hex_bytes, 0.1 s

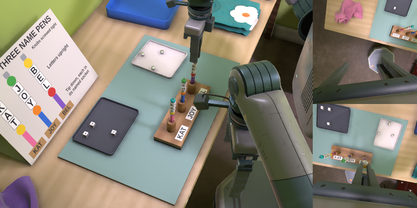R 122 899 945, 0 100 0, 37 0 93, 15. L 165 766 467, 0 100 0, 3 0 100, 128. Base. Camera 1098, 0 77 64, 100 0 0

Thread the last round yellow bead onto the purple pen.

7F87F3838800800800E68800800800800800800000800800800
